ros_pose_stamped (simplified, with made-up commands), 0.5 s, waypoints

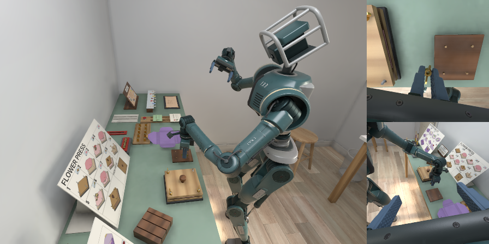R 338 -141 432, 11 87 -47, 92 9 39, 110. L 453 195 70, 0 1 -100, 12 -99 -1, 13. Base. Camera 300 993 754, 18 -84 -51, -97 -24 5
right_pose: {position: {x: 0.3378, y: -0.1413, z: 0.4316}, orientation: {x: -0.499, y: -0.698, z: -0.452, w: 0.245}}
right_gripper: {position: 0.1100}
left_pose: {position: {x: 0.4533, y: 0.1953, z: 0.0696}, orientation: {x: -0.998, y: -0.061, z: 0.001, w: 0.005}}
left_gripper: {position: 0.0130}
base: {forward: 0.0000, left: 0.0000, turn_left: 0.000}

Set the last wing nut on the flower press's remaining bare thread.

right_pose: {position: {x: 0.3374, y: -0.1409, z: 0.4318}, orientation: {x: -0.499, y: -0.698, z: -0.452, w: 0.244}}
left_pose: {position: {x: 0.3902, y: 0.2699, z: 0.1006}, orientation: {x: -1.000, y: -0.007, z: 0.001, w: 0.003}}
left_gripper: {position: 0.0000}
base: {forward: 0.0001, left: 0.0000, turn_left: 0.000}
